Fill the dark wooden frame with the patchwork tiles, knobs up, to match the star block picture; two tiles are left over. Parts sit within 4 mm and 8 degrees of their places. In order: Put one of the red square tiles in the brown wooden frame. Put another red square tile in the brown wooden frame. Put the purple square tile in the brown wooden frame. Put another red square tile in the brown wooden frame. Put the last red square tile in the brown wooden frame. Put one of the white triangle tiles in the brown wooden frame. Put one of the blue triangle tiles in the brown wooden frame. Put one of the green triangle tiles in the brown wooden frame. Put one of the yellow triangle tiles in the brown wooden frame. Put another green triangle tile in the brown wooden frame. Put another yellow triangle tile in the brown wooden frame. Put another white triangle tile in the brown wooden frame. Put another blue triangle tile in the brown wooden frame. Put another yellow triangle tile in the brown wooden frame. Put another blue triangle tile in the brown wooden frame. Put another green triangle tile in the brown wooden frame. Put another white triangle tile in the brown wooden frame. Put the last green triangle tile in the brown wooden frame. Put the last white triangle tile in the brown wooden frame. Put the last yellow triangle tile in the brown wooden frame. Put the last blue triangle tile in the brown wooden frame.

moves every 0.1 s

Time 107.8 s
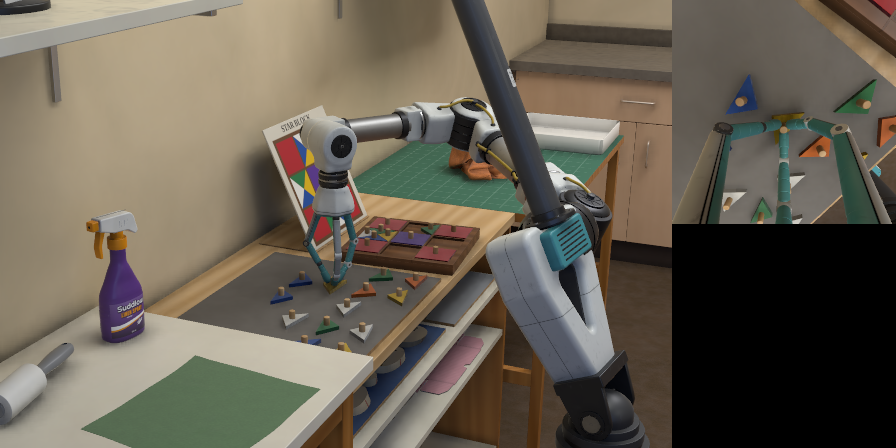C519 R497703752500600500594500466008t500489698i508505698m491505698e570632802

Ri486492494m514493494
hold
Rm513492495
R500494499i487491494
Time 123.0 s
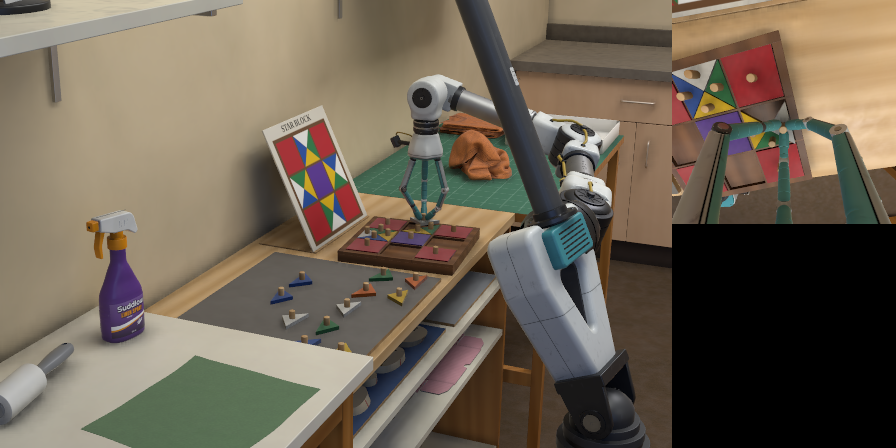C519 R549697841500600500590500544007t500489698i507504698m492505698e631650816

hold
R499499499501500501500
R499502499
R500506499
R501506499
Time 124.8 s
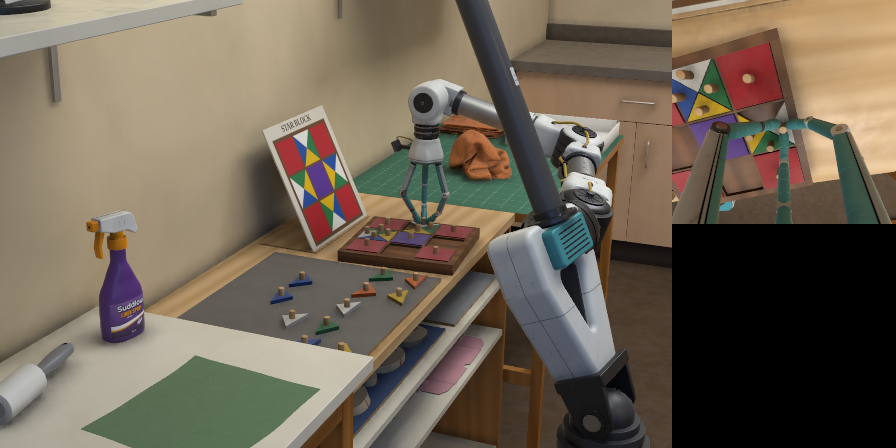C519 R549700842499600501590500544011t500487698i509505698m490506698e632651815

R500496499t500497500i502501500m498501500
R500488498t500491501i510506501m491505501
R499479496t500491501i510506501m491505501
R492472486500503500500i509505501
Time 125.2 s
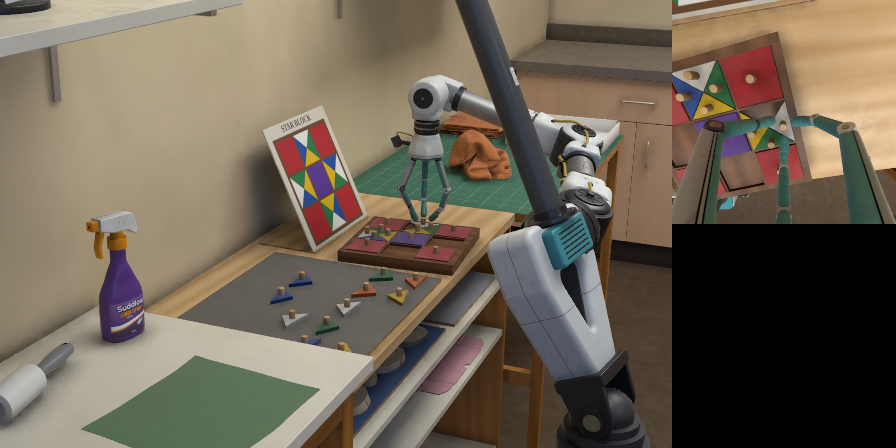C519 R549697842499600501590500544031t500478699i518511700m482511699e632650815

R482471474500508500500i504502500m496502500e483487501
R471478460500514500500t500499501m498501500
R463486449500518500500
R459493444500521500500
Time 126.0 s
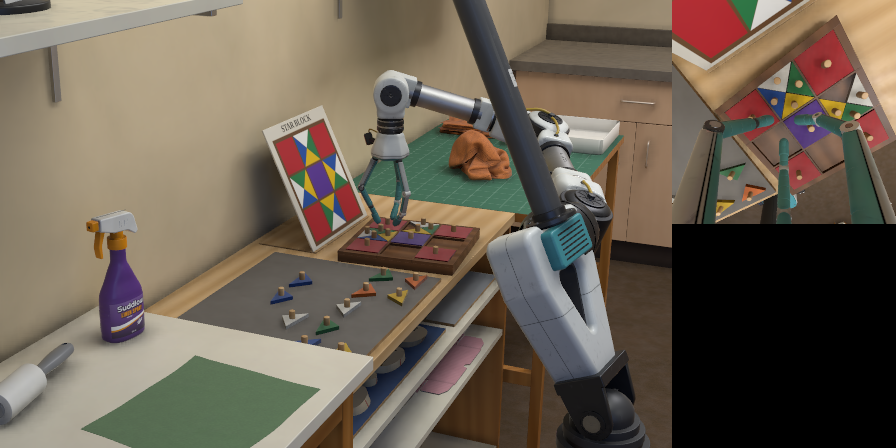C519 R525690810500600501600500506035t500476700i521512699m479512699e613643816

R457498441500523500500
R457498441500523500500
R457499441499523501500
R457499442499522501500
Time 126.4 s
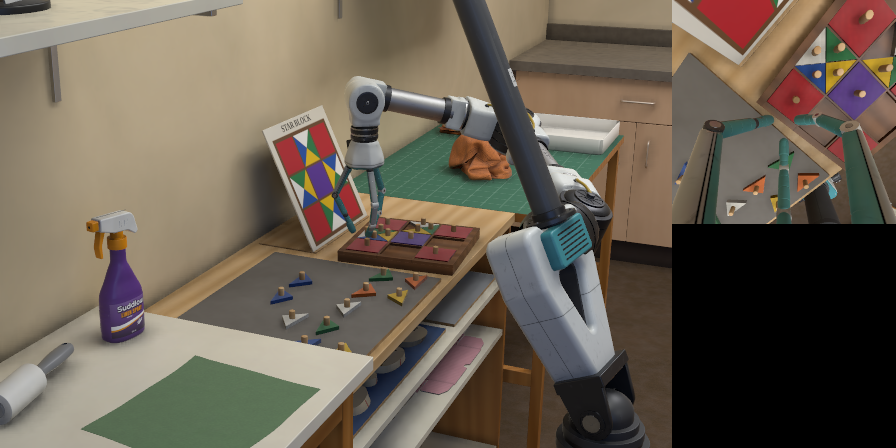C519 R513690794500600501599500483035t500476700i521512699m479512699e597639813

R458498441499522501500e450490484
R457499441500522500500e448488480
R457499441500522500500
R457499441500522500500
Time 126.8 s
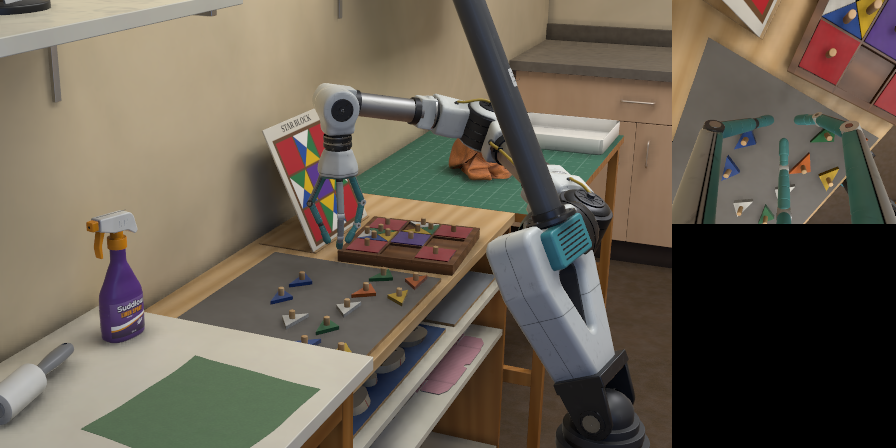C519 R497690772501600501590500456035t500476700i521512699m479512699e579634807

R457498442500522501500
R457499442500522501500
R457499441500522501500
R457502442500522501500
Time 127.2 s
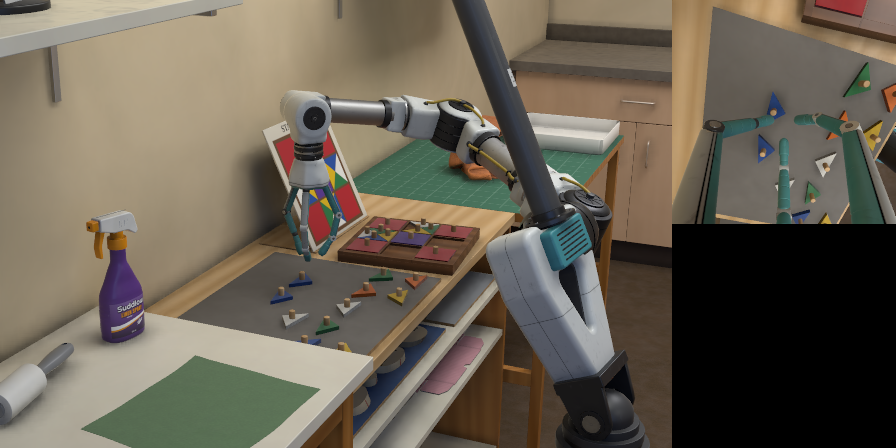C519 R483690754501600501576500435035t500476700i521512699m479512699e562631796

R459506444500523501500e455496461
R466513453500523501500e463501467
R475519464500522501500
R486519479499519501500
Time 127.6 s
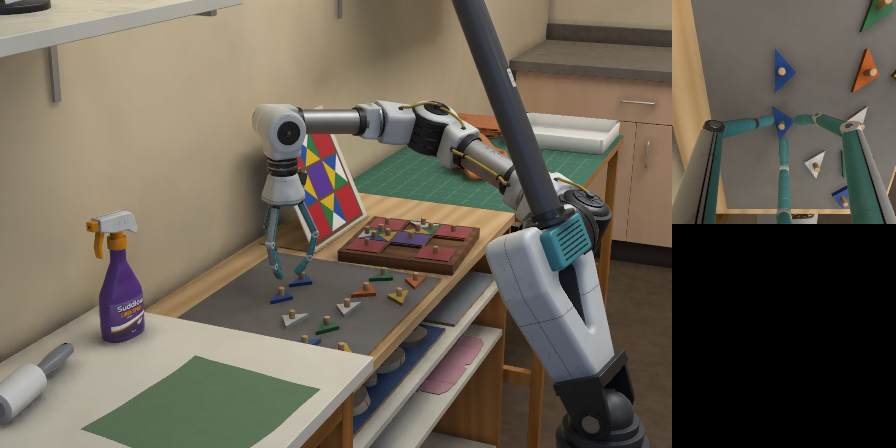C519 R472694739501600501557500418035t500476700i521512699m479512699e549630784

R493516489499515501500
R498509496
R500504498500504500500
hold
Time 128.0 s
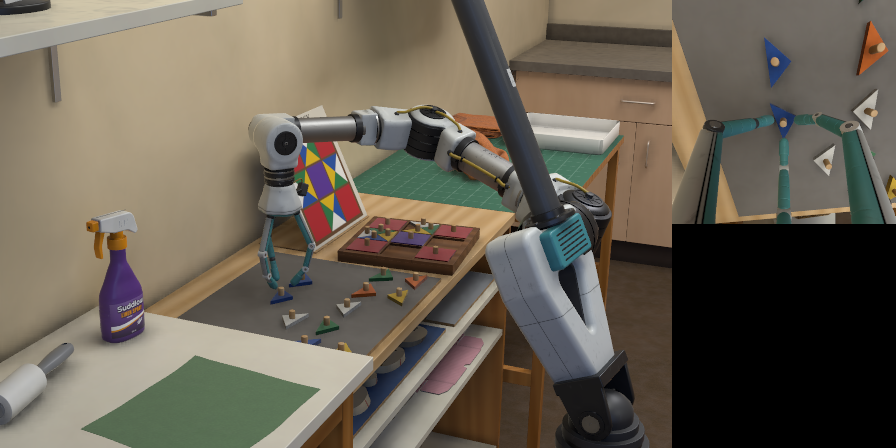C519 R470698737500600500548500412035t500476700i521512699m479512699e547632783

R501499499
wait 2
R500505499t500506500i495497500m504498500
R500511499500501501500t500512500i490494500m509495500
R500515499t500513500i490494500m510495500
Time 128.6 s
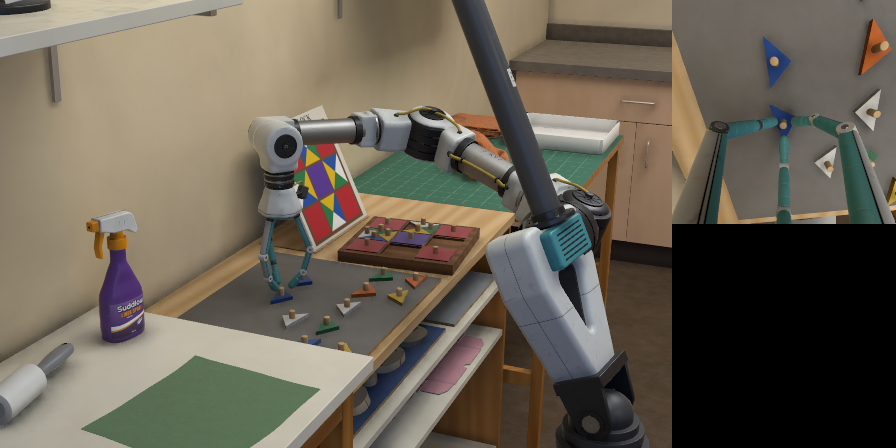C519 R470700737500600500548500412020t500485700i514508700m485509699e547633784

R500513499t500506500i496497500m509495500
R500507499t500503500i496498500m504498500
Rt500502499i498499499m501499499
Rt500508497i491495497m506496497
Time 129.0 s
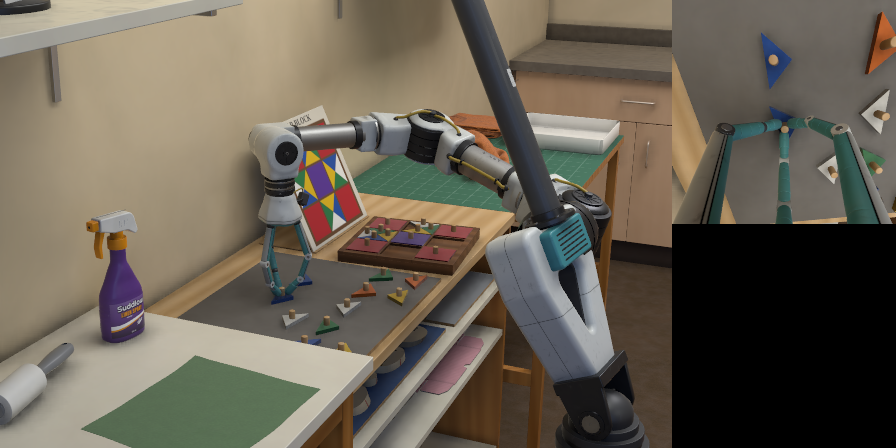C519 R470703738500600500547500412010t500490700i510506699m490506699e547635784

Rt500512496i486492494m512493495
Rt500510497i488493495m511494496
hold
Rt500508497
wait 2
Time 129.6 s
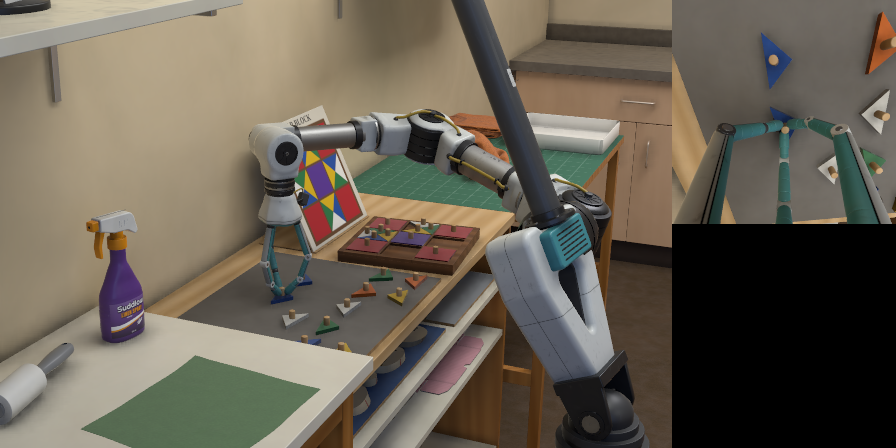C519 R470703738500600500547500412007t500492699i509506699m491506698e547635784

R500489499
R501479500
R506466507
R513462516
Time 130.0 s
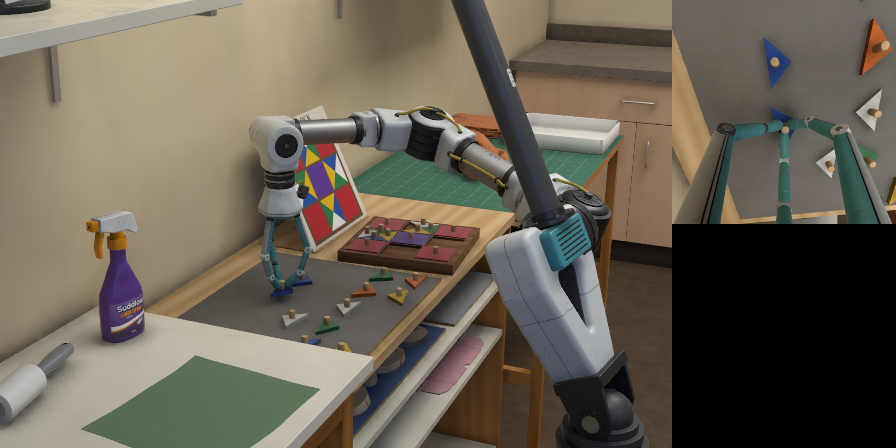C519 R471698738500600500547500412007t500492699i509506699m491506698e547633784

R523467531
R532478543501501500500
R538489551
R540495554500502499500
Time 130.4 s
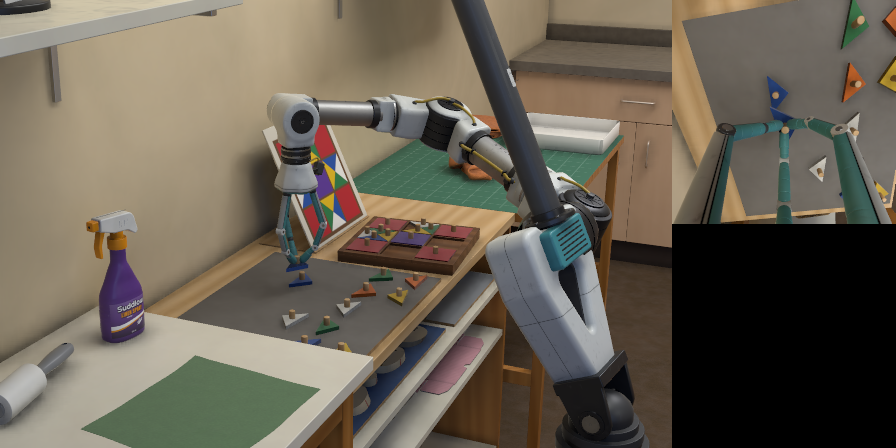C519 R479690751499600500547501412007t500492699i509506699m491506698e558630792

R540497555500502499500e546505533
R540498555500503499500
R540499555
R541499555500503499500
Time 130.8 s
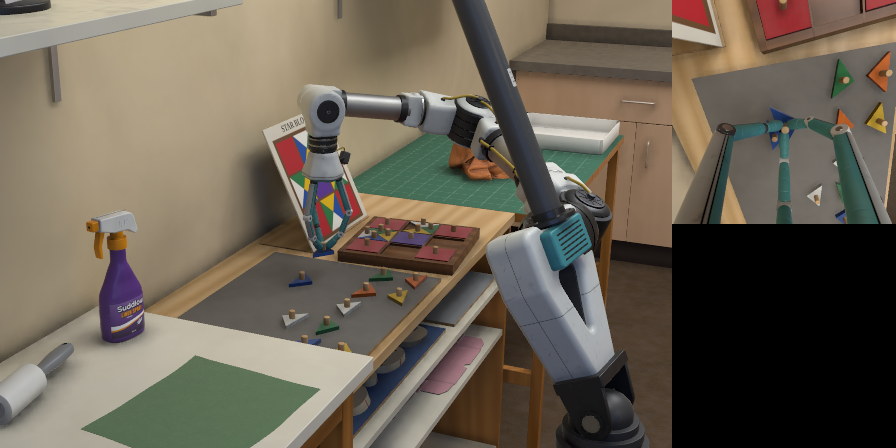C519 R492689769499600500545500410007t500492699i509506699m491506698e574631803

R540499555m511495496
R540499555501503499500
R540498554501502500500e548509517
R540499555501502500500e546508514
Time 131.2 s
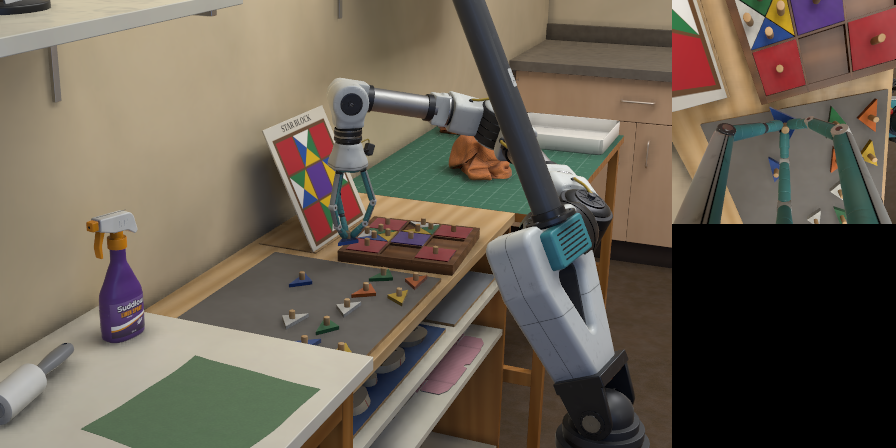C519 R505689788500600500542500409007t500492699i509506699m491506698e590634811

R540498555500502500500
R540499555500503499500
R540499555
R540499555501503499500
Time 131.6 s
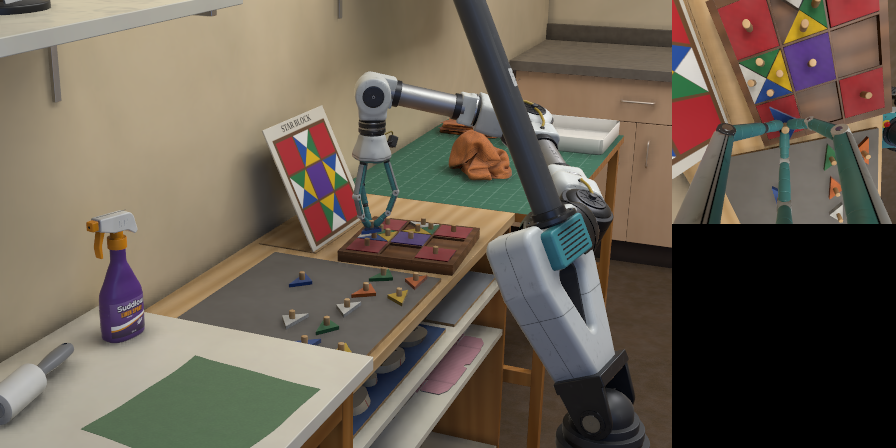C519 R518689806500600500539500408007t500492699i509506699m491506698e605637814

R540498555501502500500
R540498554501502500500
R541500555501502500500e532510502
R539504553e528509501
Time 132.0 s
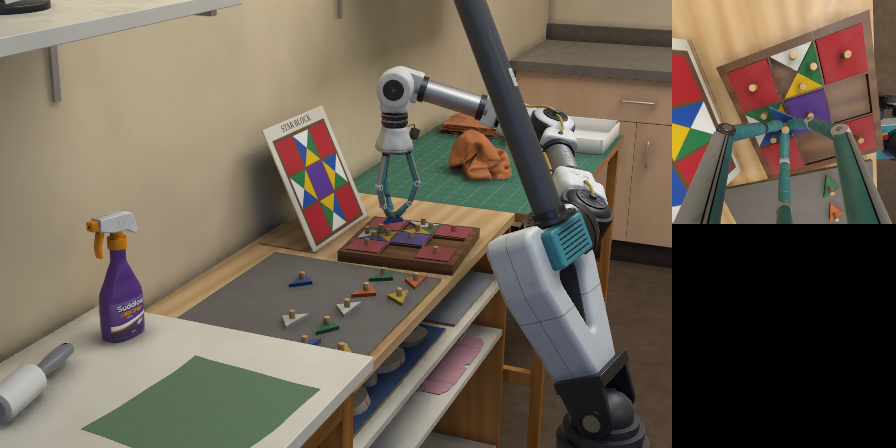C519 R530689823500600500538500407007t500492699i509506699m491506698e617641816

R532511543e524508500
R523518530e516511501
R513519516e510510501
R505516506
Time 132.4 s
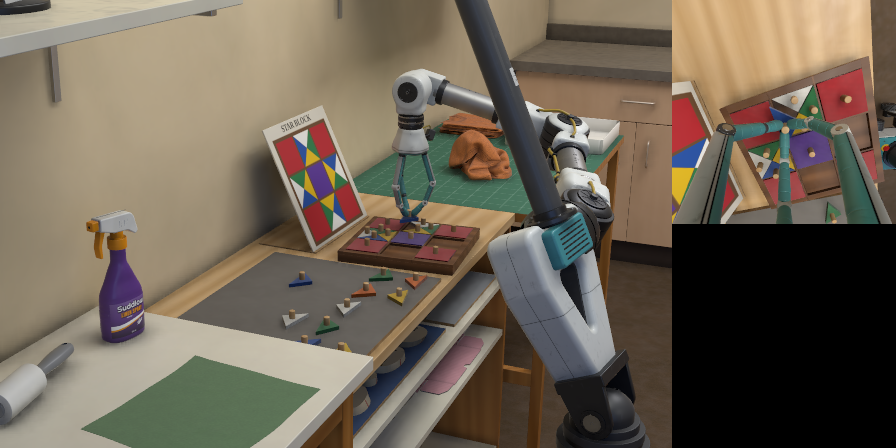C519 R540694837500600500537500407007t500492699i509506699m491506698e624644816

R501509501
hold
hold
Rt500507498i487493495m511495496
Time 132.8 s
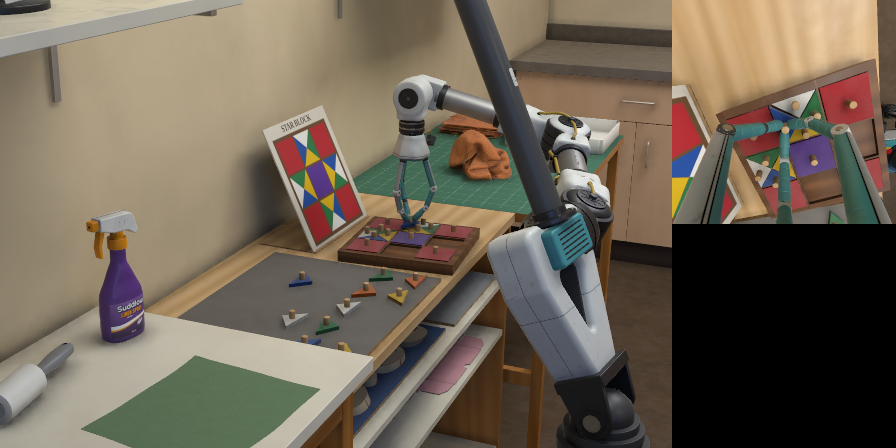C519 R540697838500600501537501407007t500492699i509506699m491506698e625645816

hold
hold
R501499498499502500500
R502500498499503499500
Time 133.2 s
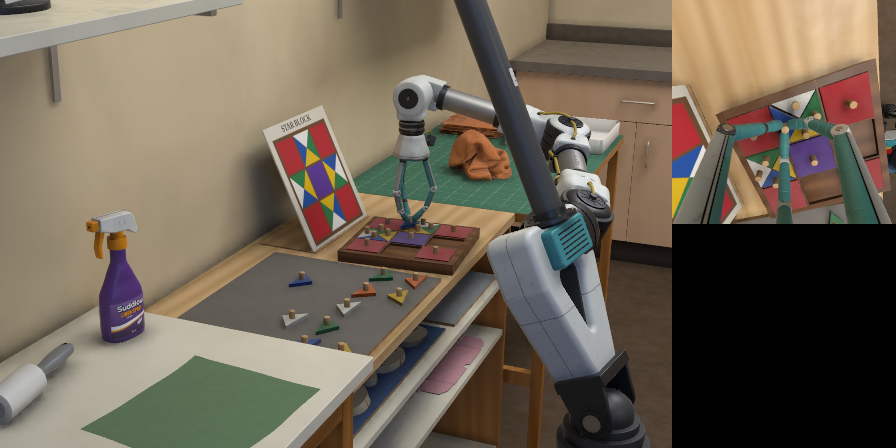C519 R540697838500600500536500407007t500492699i509506699m491506698e625645816

R502504498
R501507498
R501508498
R500505499
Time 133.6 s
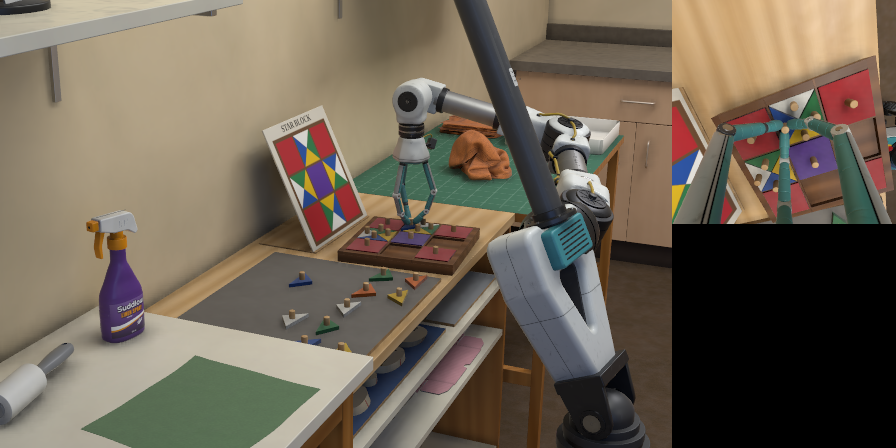C519 R541699838501600500534499406007t500492699i509506699m491506698e625646816

R500502499
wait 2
Rt500506498i491495496m508497497
Rt500502499i497498499m503499499
Rt500499500i501500500m499500500
Rt500498500i501501500m499501500
R501498499t500498500i501501500m498501500
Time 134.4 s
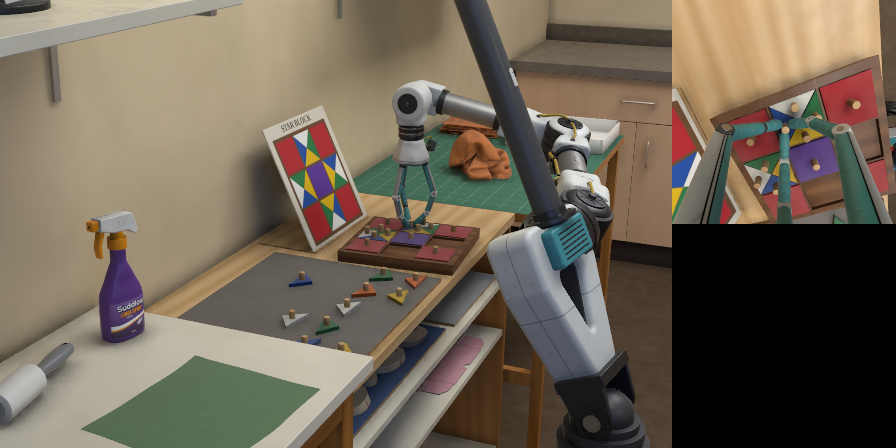C519 R541700838501600500534499406011t500490699i511507699m490507699e625646816

R501497499t500498500i502501500m498501500
R501488499t500493500i505502500m495503500
R500479496t500487500i510505500m490505500
R498472483i508504500
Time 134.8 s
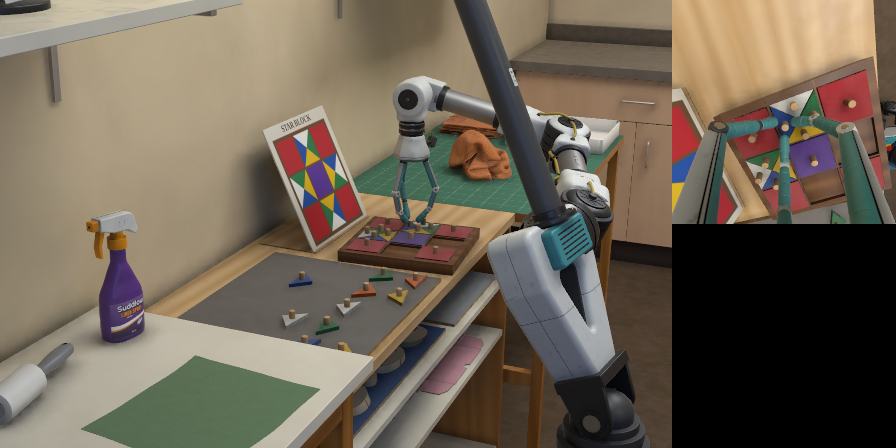C519 R541697838501600500534499406028t500480699i518511699m482511699e625645816

R497472467500501500500m495502501
R495478450500502500500m498501501
R494486440500503500500e499494499
R493493434500504500500
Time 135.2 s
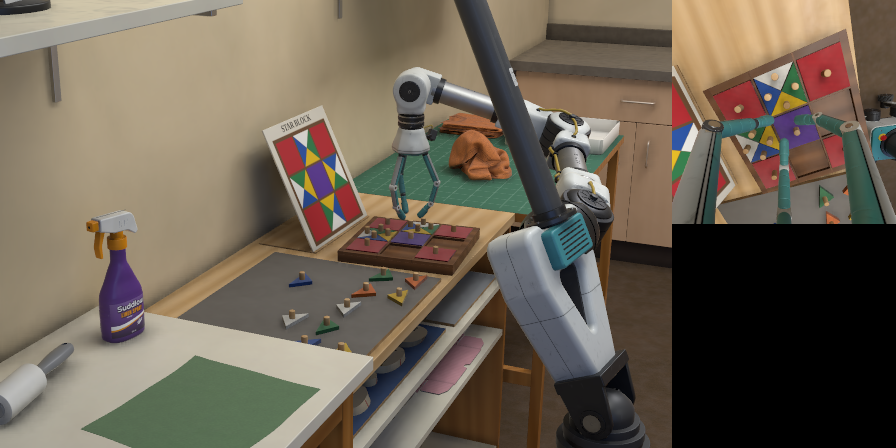C519 R539690822500600500532500405035t500476699i521512699m479512700e624643815

R493497432500504500500
R493498431499504500500
R493499432499503500500
R493498432499503500500e484494500
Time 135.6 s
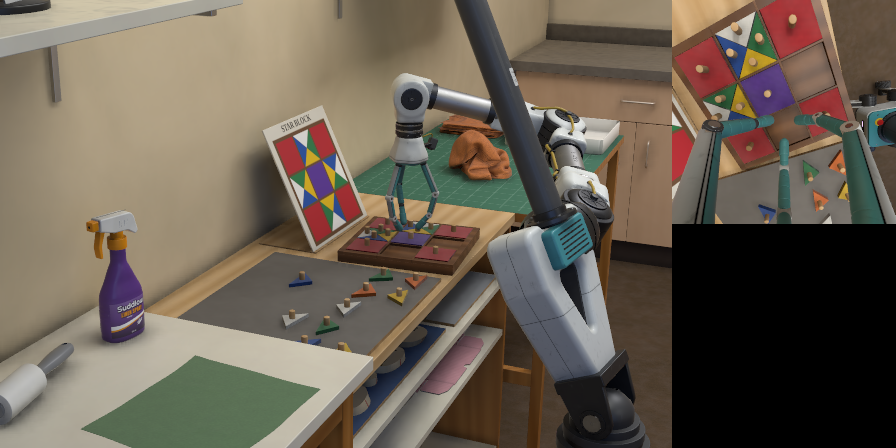C519 R537690800500600500528500404035t500476699i521512699m479512700e622641815

R493499432499504500500e480491499
R494499431499504500500e479488498
R494499432499504500500
R493498432499503500500
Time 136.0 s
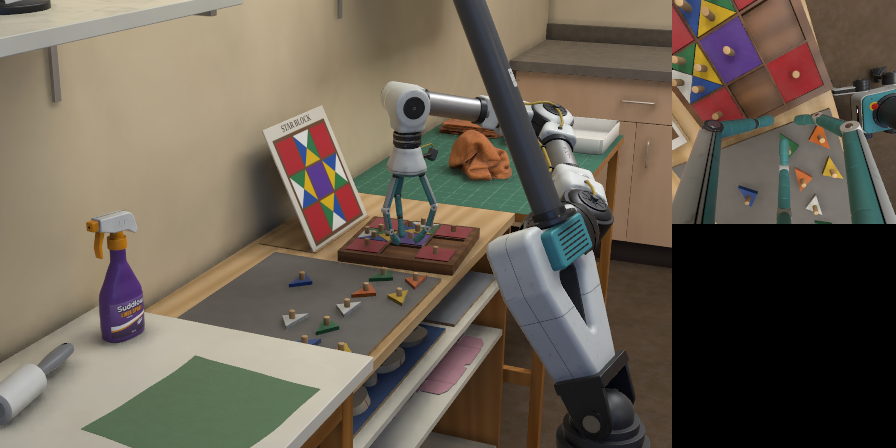C519 R535690778500600500524500403035t500476699i521512699m479512700e614637815

R493498432499503500500
R493499431499503500500
R494500432500504500500e460483490
R494502432499504500500e458481487
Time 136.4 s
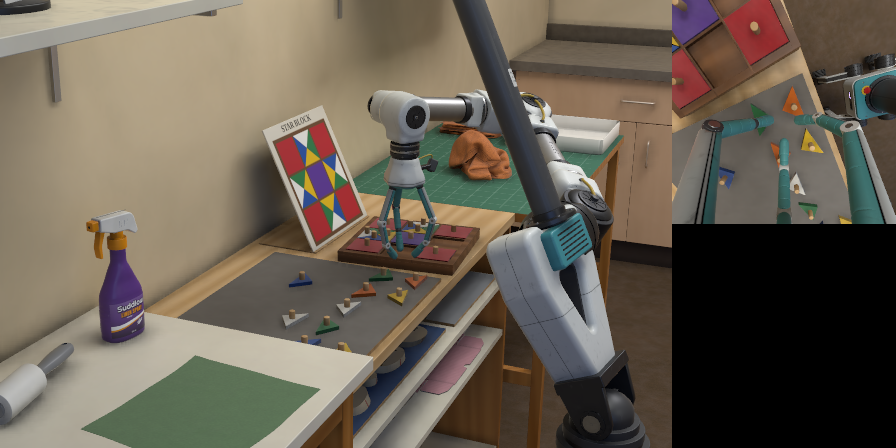C519 R532690756500600501520501402035t500476699i521512699m479512700e601631812

R494505435499504500500
R495513444499504500500
R496519457
R497520474499503500500
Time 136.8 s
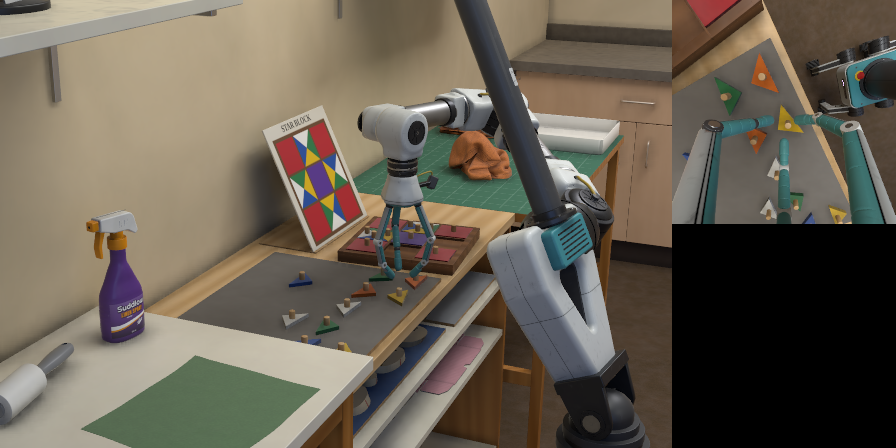C519 R530695739501600500516500401035t500476699i521512699m479512700e588626807

R499516487
hold
hold
hold
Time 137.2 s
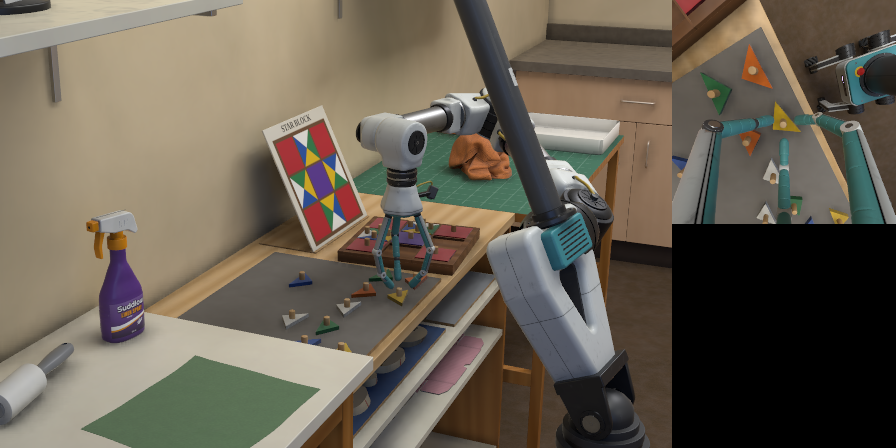C519 R530698737500600500514500401035t500476699i521512699m479512700e585627806

hold
R500506499501501501500t500502500i498499500m502498500
R499512499t500507500i493496500m507496500
R500515499t500511500i490494500m510494500
R499513499t500511500i490494500m511494500
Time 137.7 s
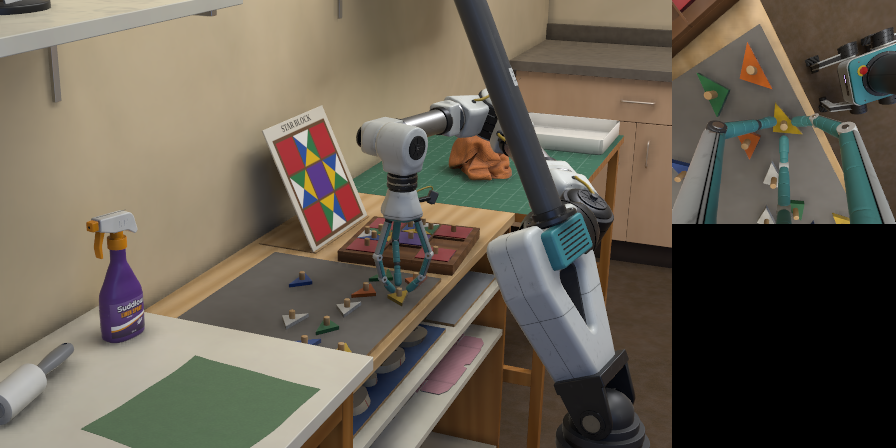C519 R530701737500600500513500401022t500483699i515509699m485509700e585628807

Rt500502500i497498499m504498499
R500503499t500506498i491495497m510495497
Rt500502500i501500500m502499500
Rt500505499i495497499m506497499
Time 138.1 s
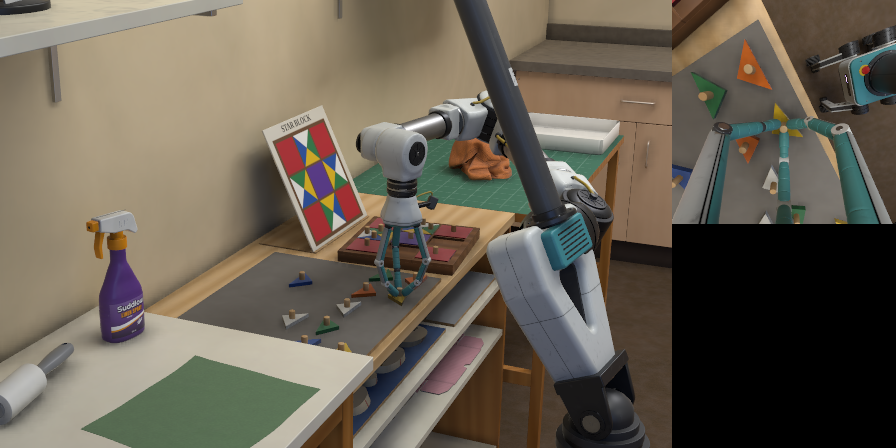C519 R530703737500600500513500401009t500488699i509505699m491505699e584629807

Rt500509497i489493495m511493495
Rt500510496i485491494m514491493
Rt500508497i489494496m511493495
Ri489494496
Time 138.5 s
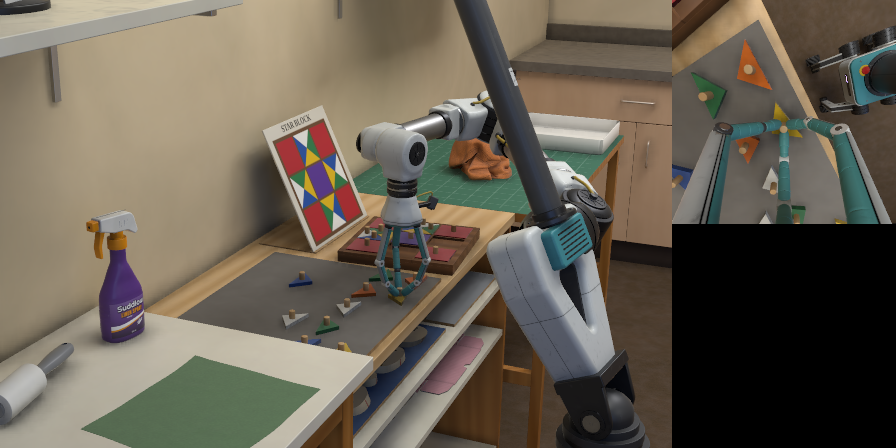C519 R530703737500600500513500401007t500489698i508505698m492505699e584630807

hold
Rm511493495
R500494498t500509497i488493495m512493495
R500485498
R500473502i487493495
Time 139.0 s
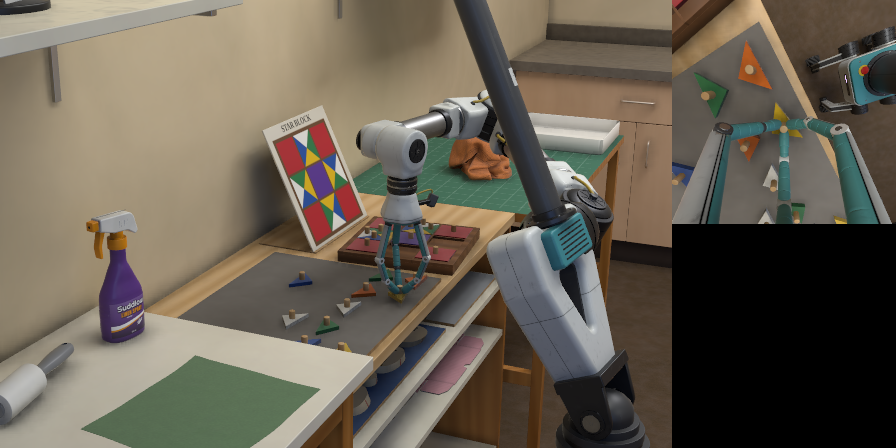C519 R530702737500600500513500401007t500489698i508505698m492505699e584629807

R501464509t500510497m513492495e516489501
R502465521500496500500m513492494
R502472533500489500500i486492495m514492494
R503483543500479500500i486492494
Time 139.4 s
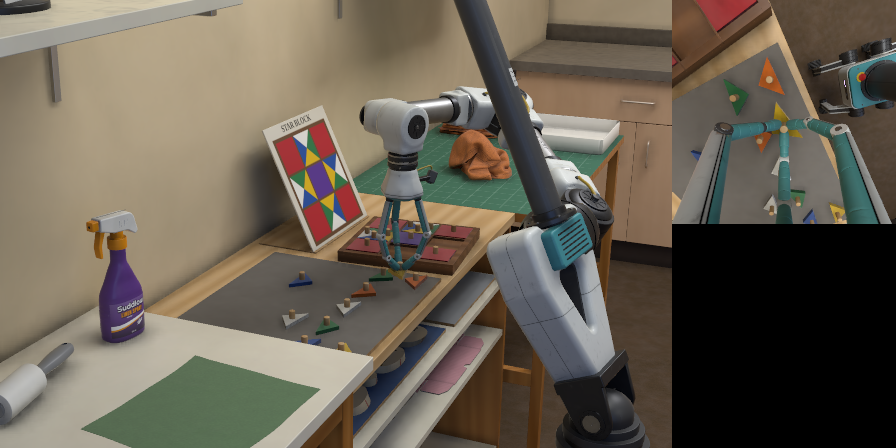C519 R530691745499600500520500402007t500489699i508505699m492505699e590626808

R503491549500470499500
R504496551501463500500t500511496i486491493m515491493
R504498551501459500500i485491493m516490493
R504499550501458500500e529520510
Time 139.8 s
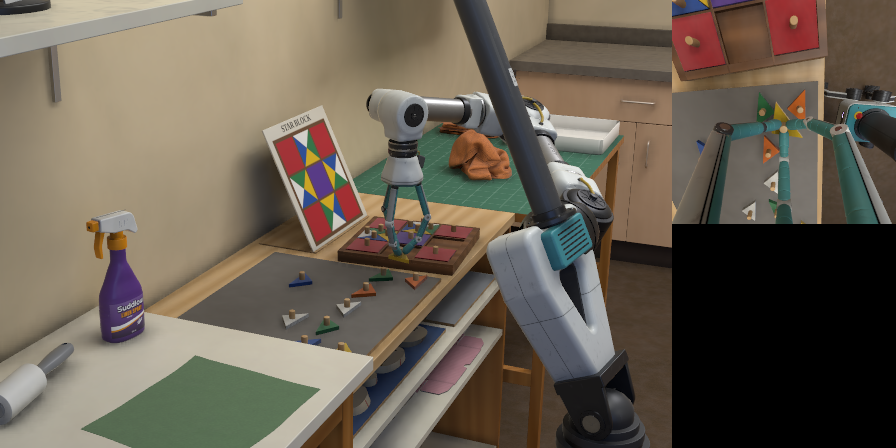C519 R531689759499600499552500415007t500489699i508505698m492505699e601634813

R504499550501457500500m516491493e529517508
R505499550501457500500
R506498549501457500500
R506498549501458500500
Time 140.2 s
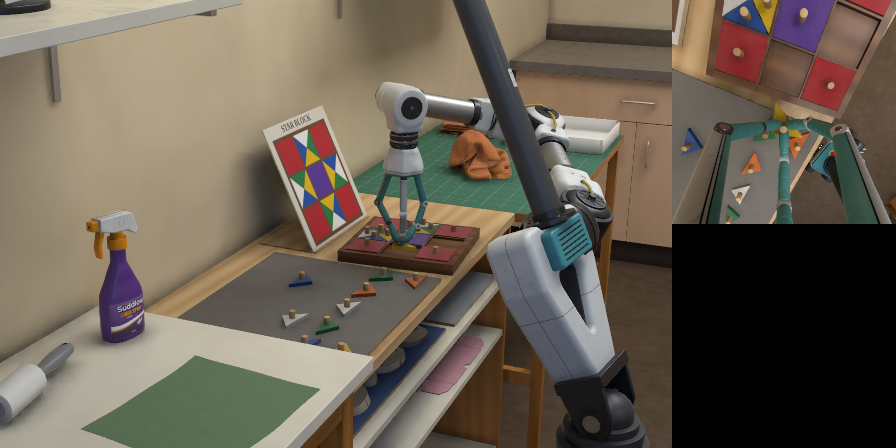C519 R533689776500600499586500449007t500489699i508505698m492505699e610639815

R506499549501458500500
R507501549501461500500
R507502549501466500500
R507508544501475500500
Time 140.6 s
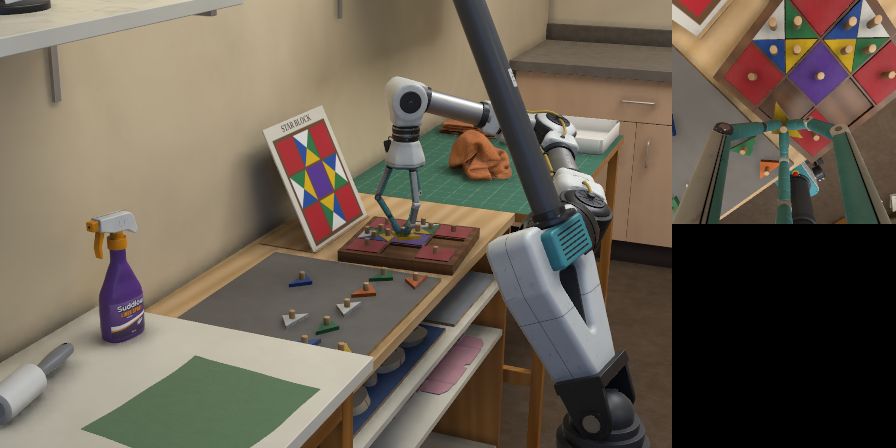C519 R535690795500600499600500495007t500489699i508505698m492505699e617644816

R505516535e518509501
R504520523e513510501
R502518511e510508501
R501512503
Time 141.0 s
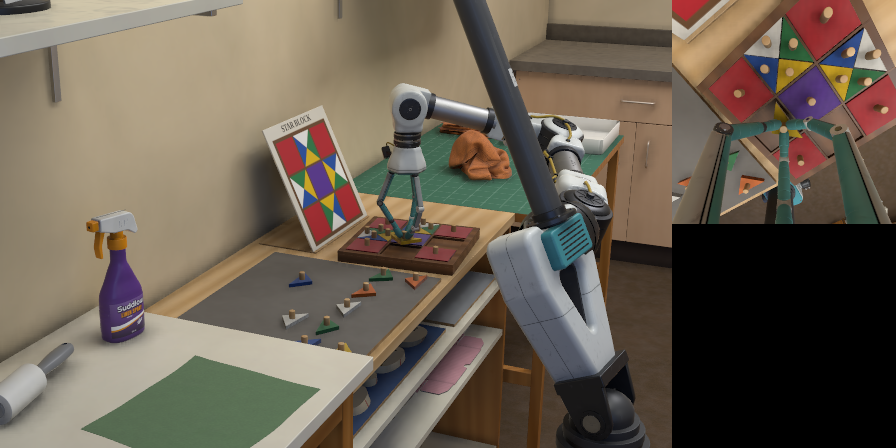C519 R536696803500600500600500503007t500489699i508505698m492505699e621646816

hold
R500501498
hold
hold
R500499499500498501500
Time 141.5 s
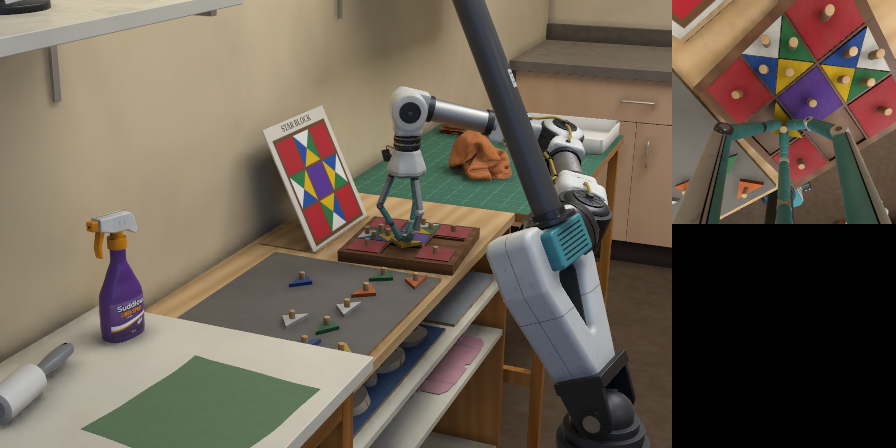C519 R536697803500600500600500503007t500489699i508505698m492505699e621647816

R499500499500497501500
R499503499500497501500
R500507499500498500500
R501507500
